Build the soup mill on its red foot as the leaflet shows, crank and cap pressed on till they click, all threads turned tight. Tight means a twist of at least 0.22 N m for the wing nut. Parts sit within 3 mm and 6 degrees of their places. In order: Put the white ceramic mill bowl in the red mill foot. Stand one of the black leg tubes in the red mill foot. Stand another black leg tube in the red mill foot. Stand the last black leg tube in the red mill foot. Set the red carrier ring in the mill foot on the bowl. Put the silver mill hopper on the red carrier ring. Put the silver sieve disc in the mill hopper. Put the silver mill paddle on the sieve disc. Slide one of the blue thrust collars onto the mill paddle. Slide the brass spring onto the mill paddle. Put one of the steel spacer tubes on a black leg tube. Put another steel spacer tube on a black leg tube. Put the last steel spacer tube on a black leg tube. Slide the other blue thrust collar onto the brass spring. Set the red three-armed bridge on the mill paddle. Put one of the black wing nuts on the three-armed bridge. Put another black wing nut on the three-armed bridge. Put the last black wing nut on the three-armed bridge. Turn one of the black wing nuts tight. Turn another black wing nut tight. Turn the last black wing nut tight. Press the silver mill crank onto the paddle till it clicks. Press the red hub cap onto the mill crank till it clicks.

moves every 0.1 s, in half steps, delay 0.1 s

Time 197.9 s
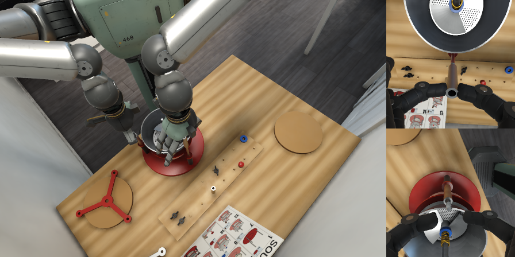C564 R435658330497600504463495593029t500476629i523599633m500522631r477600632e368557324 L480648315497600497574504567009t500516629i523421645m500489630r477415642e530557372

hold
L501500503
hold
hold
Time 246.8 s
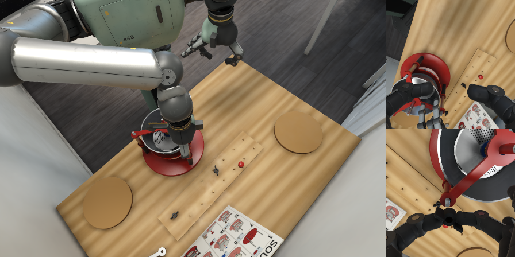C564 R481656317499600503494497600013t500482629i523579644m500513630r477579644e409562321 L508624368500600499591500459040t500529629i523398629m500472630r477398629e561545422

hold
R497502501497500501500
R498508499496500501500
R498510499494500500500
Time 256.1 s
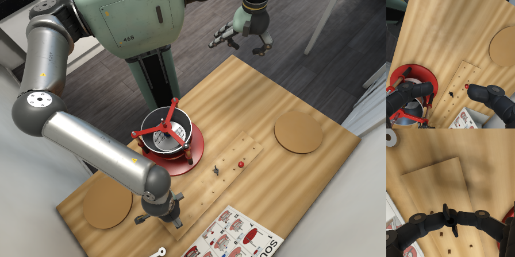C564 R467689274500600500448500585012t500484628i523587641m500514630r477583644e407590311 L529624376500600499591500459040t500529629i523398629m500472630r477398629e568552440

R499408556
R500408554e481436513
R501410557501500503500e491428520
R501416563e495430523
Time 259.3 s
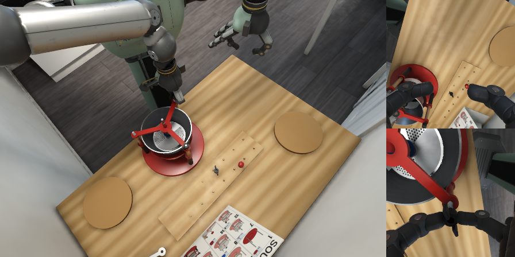C564 R469659362499600501444498583011t500485629i523587641m500514630r477583644e412555326 L529624376500600499591500459040t500529629i523398629m500472630r477398629e568552439

R497510503
R497510503
R497510501
R498510499
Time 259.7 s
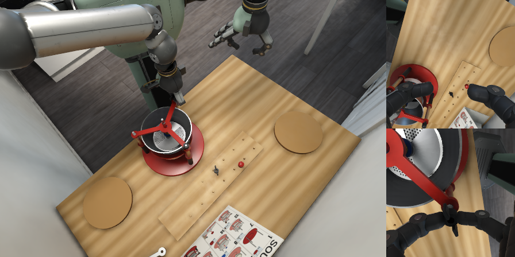C564 R470662362498600501444498582011t500485629i523587641m500514630r477583644e413557325 L529624376500600499591500459040t500529629i523398629m500472630r477398629e568552439

R497510501
R497510501
R496510501
R497510501
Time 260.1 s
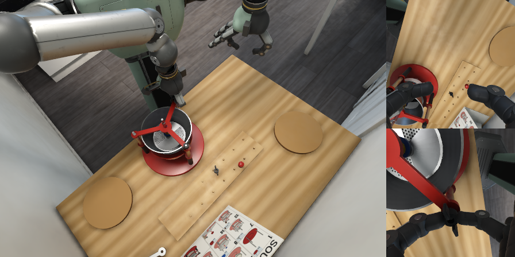C564 R470665362498600501444498583011t500485629i523587641m500514630r477583644e414559325 L529624376500600499591500459040t500529629i523398629m500472630r477398629e568552439

hold
R497498501
hold
hold
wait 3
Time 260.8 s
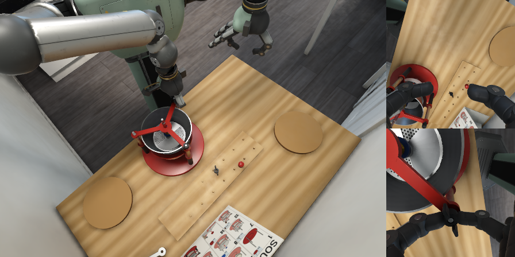C564 R470665362499600501444498583011t500485629i523587641m500514630r477583644e414559325 L529624376500600499591500459040t500529629i523398629m500472630r477398629e568552439

Rt500506497m500489494r500505497
Rt500503499m500495498r500502499
Rt500499500m500499500r500499500
Rm500501500r500499501
Rt500499500
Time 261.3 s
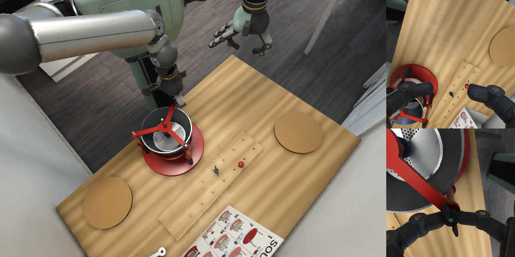C564 R470665362499600501444498583014t500483629i523587641m500515631r477583644e414559325 L529624376500600499591500459040t500529629i523398629m500472630r477398629e568552439

Rt500499500m500501500r500498502
Rt500498500i500503498m500502500r500503498
Rt500494500i500506496m500506500r500507495
Rt500492500i500508494r500511493
Rt500495500i500510492r500516489
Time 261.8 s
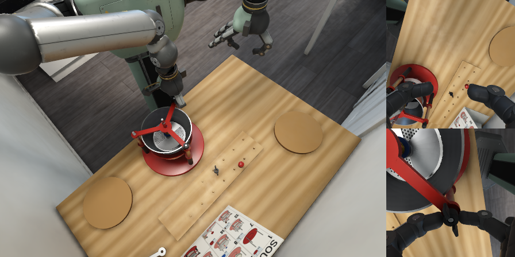C564 R470665362499600501444498583019t500481629i523589640m500518631r477583644e414559325 L529624376500600499591500459040t500529629i523398629m500472630r477398629e568552439

Ri500508494r500512491
Rr500506495
Ri500507494r500504497
R499482502500502500500
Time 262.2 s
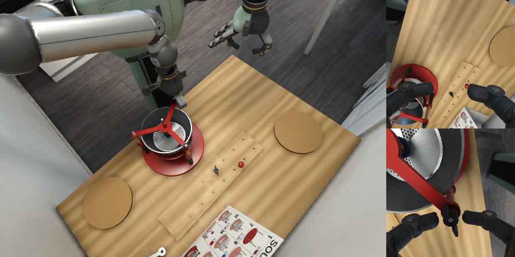C564 R470665362499600501444498583027t500477629i523598633m500522631r477594636e414559325 L529624376500600499591500459040t500529629i523398629m500472630r477398629e568552439

R504458501i500503497r500505496
R524456497500512500500r500504496
R550468493500524500500r500504496
R567494486500532500500
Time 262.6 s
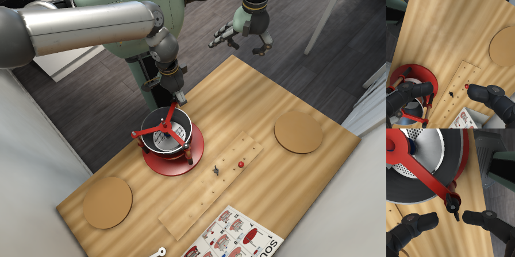C564 R474658361499600501449498586028t500476629i523602629m500522631r477597634e416556327 L528624376500600499591499459040t500529629i523398629m500472630r477398629e568552439

R569518480498534499500r500504496
R566534477499536497500
R562538476499536497500
R555540471499536497500
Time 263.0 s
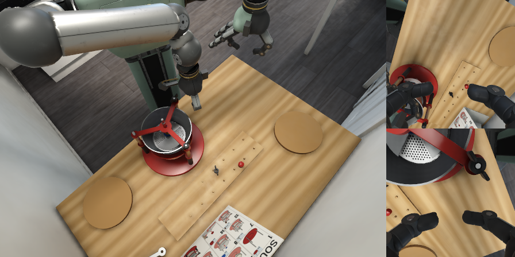C564 R489662357499600502474498596028t500476629i523602629m500522631r477596634e427563328 L529624376500600499591500459040t500529629i523398629m500472630r477398629e568552439

R550540468499534497500e542536505
R543540463498534499500e536534505
R538540460498536499500e531536501
R531538455501536498500
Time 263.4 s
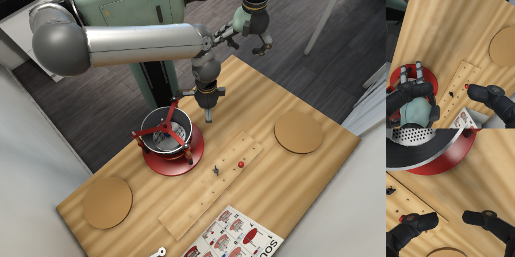C564 R499670350499600501497499600028t500476629i523602629m500522631r477596634e434568329 L529624376500600499591499459040t500529629i523398629m500472630r477398629e568552439

R525540449499536497500
R519540445498536499500
R517538447498536499500
R514540443499536497500
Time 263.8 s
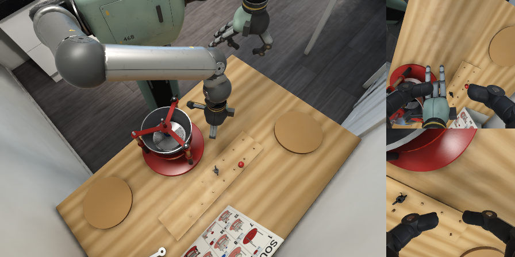C564 R506679339499600501524499597028t500476629i523602629m500522631r477596634e438577328 L529624376500600499591500459040t500529629i523398629m500472630r477398629e568552439

R509540440499534497500
R500540435498536499500
R495540431498536499500
R491542430500534500500
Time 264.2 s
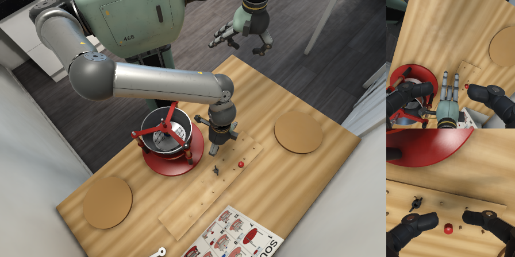C564 R508690324500600501553500585028t500476629i523602629m500522631r477596634e440588326 L529624376500600499591500459040t500529629i523398629m500472630r477398629e568552439

R487544429500534500500
R485540441498528499500
R488532458498518499500
R490518478498510499500
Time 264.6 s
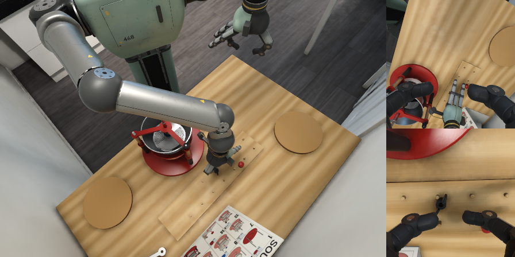C564 R507698311500600501570500572028t500476629i523602629m500522631r477596635e440595325 L529624376500600499591500459040t500529629i523398629m500472630r477398629e568552439

hold
R497498501
hold
hold
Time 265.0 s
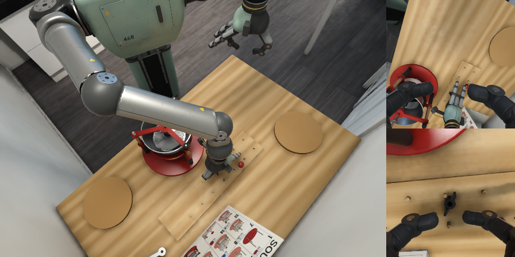C564 R506701308500600500573500569028t500476629i523602629m500522631r477596635e439598324 L529624376500600499591500459040t500529629i523398629m500472630r477398629e568552439

R498506499
R498518499501500498500
R497528501e507516504
R495530503
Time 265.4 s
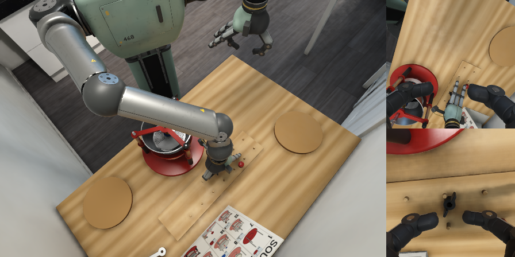C564 R506703308500600500573500569028t500476629i523602629m500522631r477596635e440599324 L529624376500600499591500459040t500529629i523398629m500472630r477398629e568552439

R497528503
R497528501
R497518501
R497506503
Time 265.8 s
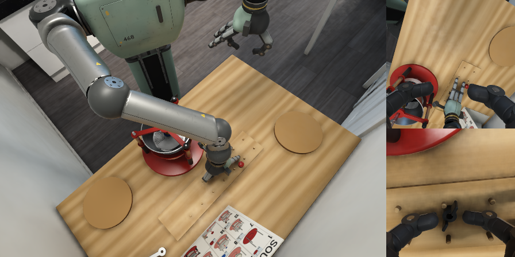C564 R506710308500600501573499569028t500476629i523602629m500522631r477597634e441603325 L529624376500600499591500459040t500529629i523398629m500472630r477398629e568552439

Rr500505496
Rr500505495
R497500501t500501500m500499500r500506494
Rt500504500m500495500r500504496
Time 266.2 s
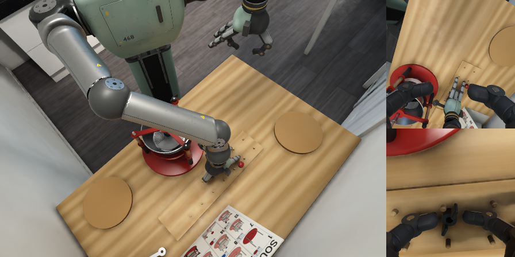C564 R506711308501600501573499569028t500476629i523602629m500522631r477599632e441604325 L529624376500600499591500459040t500529629i523398629m500472630r477398629e568552439

Rt500508500m500492500r500503497
Rt500510500m500495500
Rm500495500
Rt500499500m500495500
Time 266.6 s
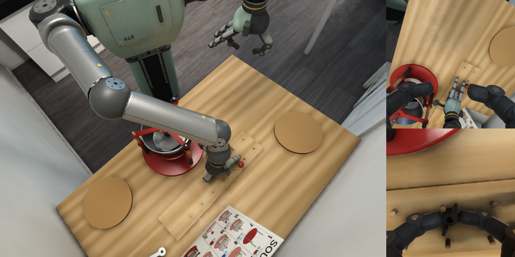C564 R506711308501600501573499569016t500482629i523602629m500516631r477599632e441604325 L529624376500600499591500459040t500529629i523398629m500472630r477398629e568552439

Rt500497499i500499501m500495498r500503498
Rt500500497i500495504m500491494r500500499
Rt500505496i500494505m500489493r500496503
R497486501t500506496i500494505m500491495r500494505
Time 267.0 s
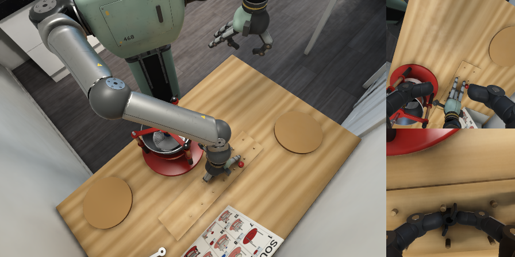C564 R506711308500600501573499569013t500482628i523600631m500512629r477599632e441604325 L529624376500600499591500459040t500529629i523398629m500472630r477398629e568552439

R497470501t500508497i500494505m500490496r500494505
R497462501i500494505r500494505
R497464503i500493505r500493505
R497474503i500493504m500489494r500494504
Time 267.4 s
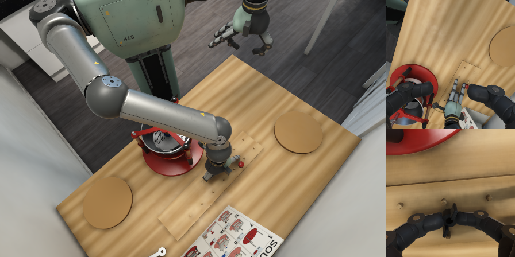C564 R506705308501600500573499569012t500483628i523593637m500513630r477593637e440599324 L529624376500600499591500459040t500529629i523398629m500472630r477398629e568552439

R497488501i500493504m500488494r500497502
Ri500493504r500497502
Ri500493504r500497502
hold
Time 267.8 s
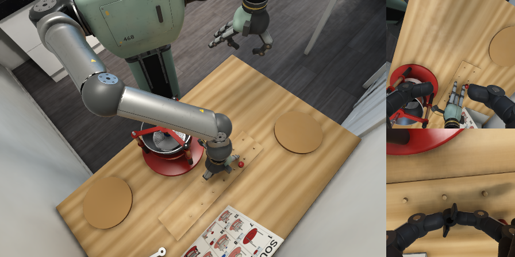C564 R506703308500600501573499569011t500484628i523585642m500513630r477588641e440598324 L529624376500600499591500459040t500529629i523398629m500472630r477398629e568552439

hold
R496472501i500497501r500500499
R496442501
R496416501i500498501r500499500
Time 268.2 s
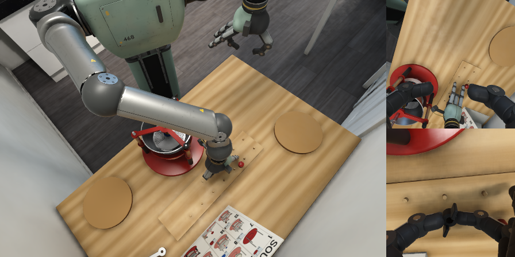C564 R506701308500600501573499569011t500484628i523580644m500513630r477585642e439597324 L529624376500600499591500459040t500529629i523398629m500472630r477398629e568552439

R492406506i500499501r500495503
R469410511500496500500e468434494
R446418517502494501500
R439418521502496501500
